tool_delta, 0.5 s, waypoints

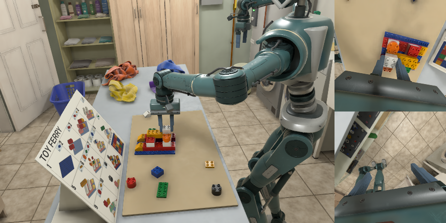R 404 395 1536, 0 100 0, 52 0 85, 110. L -32 554 903, 0 100 1, -100 0 4, 31. Base. Camera 644, -3 47 88, 100 5 0

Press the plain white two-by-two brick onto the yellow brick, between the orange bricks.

R500500500 L501500500501500500514 B500500500
